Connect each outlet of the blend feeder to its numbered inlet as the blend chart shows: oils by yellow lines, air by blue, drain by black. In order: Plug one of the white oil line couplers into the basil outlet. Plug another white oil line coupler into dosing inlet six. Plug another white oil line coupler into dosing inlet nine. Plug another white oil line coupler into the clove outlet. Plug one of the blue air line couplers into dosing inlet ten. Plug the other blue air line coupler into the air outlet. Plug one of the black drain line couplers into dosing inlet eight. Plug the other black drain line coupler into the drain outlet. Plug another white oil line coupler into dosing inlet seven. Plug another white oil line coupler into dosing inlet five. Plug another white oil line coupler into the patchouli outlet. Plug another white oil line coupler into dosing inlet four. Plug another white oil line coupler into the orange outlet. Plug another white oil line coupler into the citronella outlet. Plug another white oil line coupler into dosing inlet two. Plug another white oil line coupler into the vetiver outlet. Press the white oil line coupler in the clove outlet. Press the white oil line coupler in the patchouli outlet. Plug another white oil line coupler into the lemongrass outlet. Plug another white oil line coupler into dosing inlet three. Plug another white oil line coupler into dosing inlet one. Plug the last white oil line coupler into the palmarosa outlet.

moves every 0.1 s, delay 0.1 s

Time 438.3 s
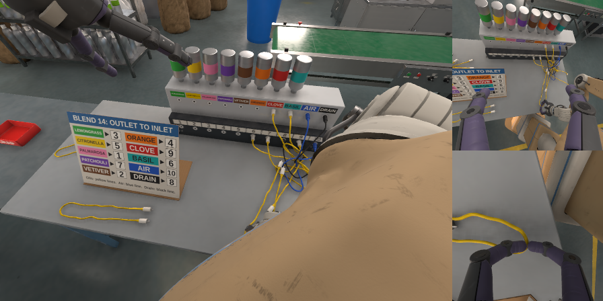C553 R517671287482598512443500418001t500490630i500508631e572601314 L465539324533582548594475478126t500575646i500426647e428488233 E455552

Rt500503498e485488527
Ri500494497e489488523
Re492488519
Re495489515
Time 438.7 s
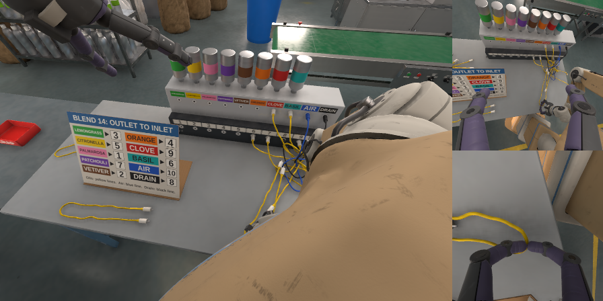C553 R516671287482598512443500418000t500490630i500507631e564596325 L465539324533581548594475478126t500575646i500426647e428488232 E455552

Re498489513
Ri500495497e497488514
Re499491510
Rt500502499i500496498e500493507
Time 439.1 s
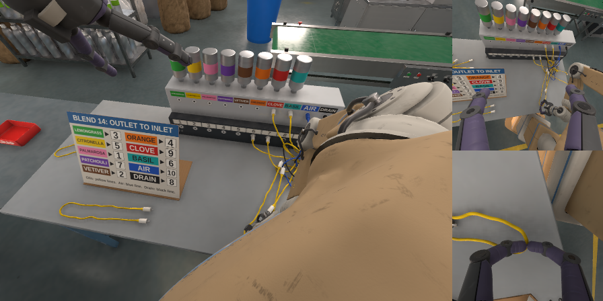C553 R516670287482598512443500418000t500490630i500507631e561592331 L465539324533581548594475478126t500575646i500426647e428488232 E455552

Re498492509
Re496492509
Re496492510
Re495492510
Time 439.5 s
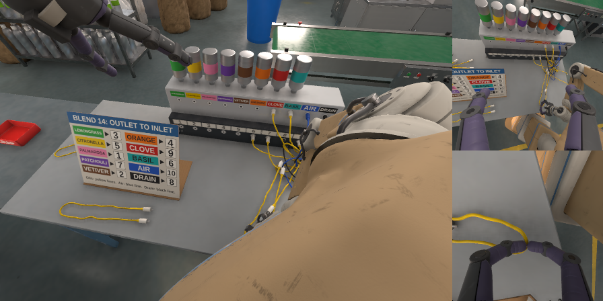C553 R516670287483598511443499418000t500490631i500507631e562592331 L465539324533581548594475478126t500575646i500426647e428488232 E455552

Re495492510
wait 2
R489498499500501500500
R479499502500503500500
R478500505501505500500
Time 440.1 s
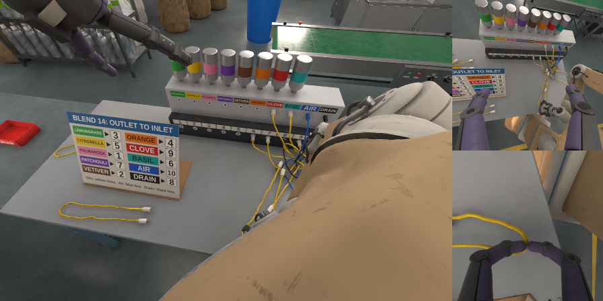C553 R513670287483598511442499418001t500490631i500507631e565594328 L465539324533582548594475478126t500575646i500426647e428488232 E455552

R471499507501506500500
R461499508501507500500t500503498
R458500509501508500500i500495497
R454501510501509501500t500504498
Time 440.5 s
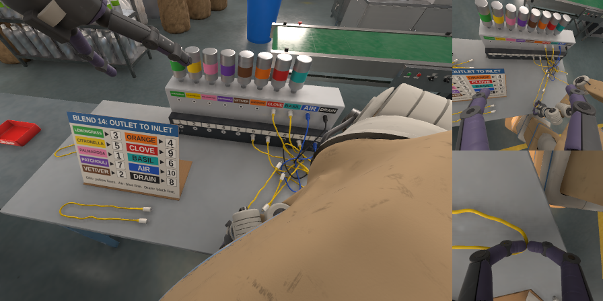C553 R500670290485598513435500424000t500490631i500507631e570602311 L465539324533582548594475478126t500575646i500426647e427488232 E455552

R455502511501509501500t500504497i500494496
R456503513501509500500
R456503515500509500500
R458504514500509501500i500494497
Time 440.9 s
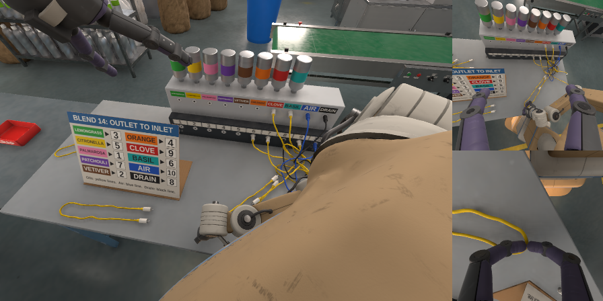C553 R481672296487598515426501433000t500490630i500507631e557610300 L465539324533582548594475478126t500575646i500426647e428488233 E455552

R459508515501510501500
R461513515501510500500
R471512511500508500500
R487505504500504501500
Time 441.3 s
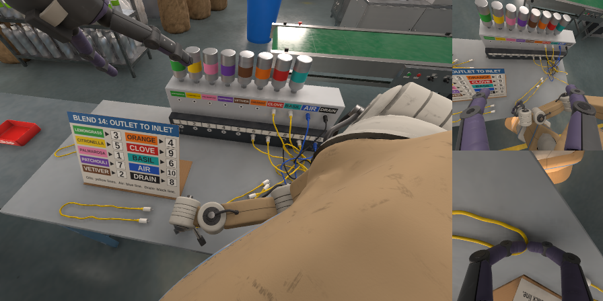C553 R465677303489598517417501444000t500490630i500507631e540611294 L465539324533582548594475478126t500575646i500426647e428488233 E455552

hold
R501499499t500503498i500496497
Rt500503499i500496498
hold
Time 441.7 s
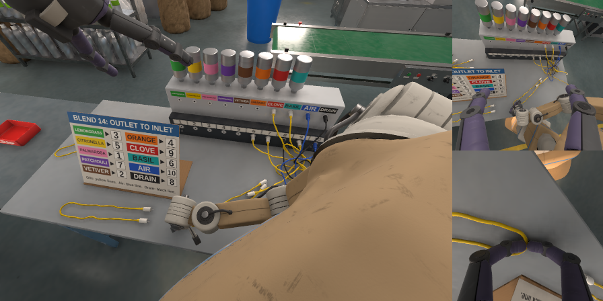C553 R463678304489598517416500446000t500490630i500507631e536611293 L466539324533581548594475478126t500575646i500426647e428488233 E455552

hold
hold
R500499499
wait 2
Rt500501499i500498498
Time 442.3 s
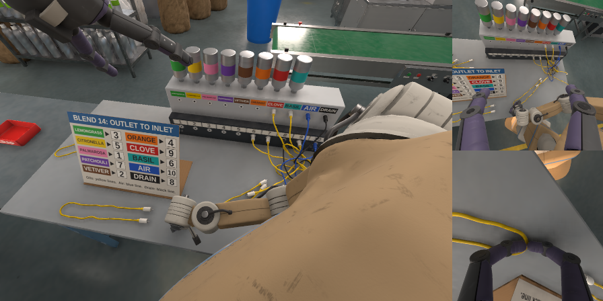C553 R463678304489598517416500446000t500490631i500507631e536611293 L466539324533581548594475478126t500575646i500426647e428488233 E455552

Rt500496499i500504499
Rt500490500i500511499
Rt500489501i500513500
Rt500492500
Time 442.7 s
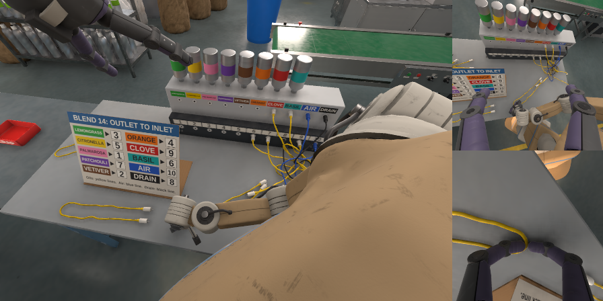C553 R463678304489598517416500446007t500486630i500510630e536611293 L465539324533581548594475478126t500575646i500426647e428488233 E455552

R500499499t500495501
Rt500497501
Rt500498501
Rt500498500
hold
R500496500
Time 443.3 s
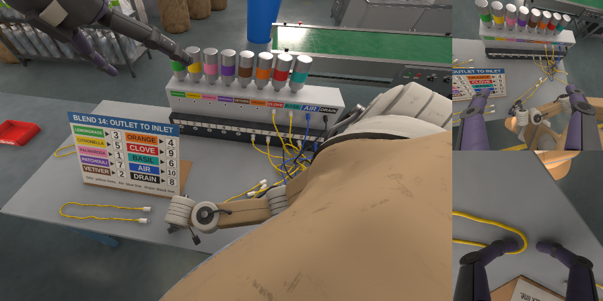C553 R463678304489598517416500446026t500478630i500520631e536611293 L465539324533581548594475478126t500575646i500426647e428488233 E455552

R500490499t500501500
R500480499
R501469499
R505460504t500501500
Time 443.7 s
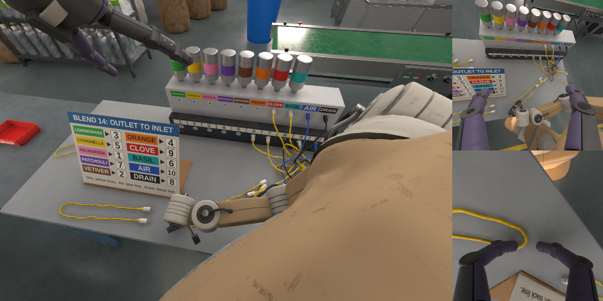C553 R463674303488598517416500446026t500478630i500520631e537611294 L466539324533581548594475478126t500575646i500426647e428488233 E455552

R513455511
R515462513e508497518
R510480507e502498511
Re498499504
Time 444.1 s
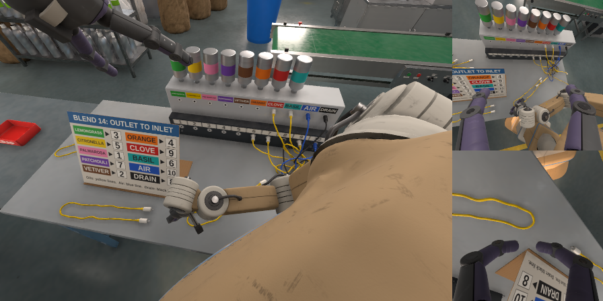C553 R467658307488598517416499446025t500478630i500521631e540610301 L466539324533581548594475478126t500575646i500426647e428488233 E455552

R500499499
hold
R511499504501507500500
R531500514502520500500
